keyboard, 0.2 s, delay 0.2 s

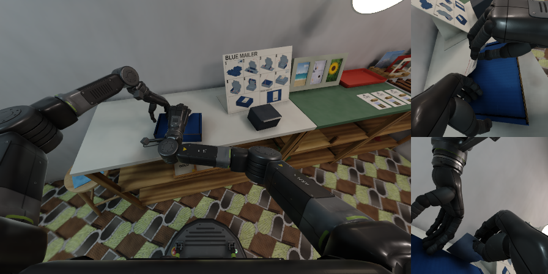R -114 412 478, 8 53 85, 5 -85 53, 0, tips 15 42 123, 21 53 125, 3 52 126, -13 48 122, -27 50 109. L -212 459 485, -10 98 -17, -85 -17 -49, 49, tips 15 -14 124, 21 -79 126, 4 -77 125, -13 -79 122, -27 -82 109. Base. Head 0 48. Camera 1358, 0 78 63, 100 0 0

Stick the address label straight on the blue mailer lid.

R> d1 r2 s9 q3 ring 1 0 0 L> r11 w1 z6 index 0 1 -1 middle 0 -1 0 ring 0 1 1
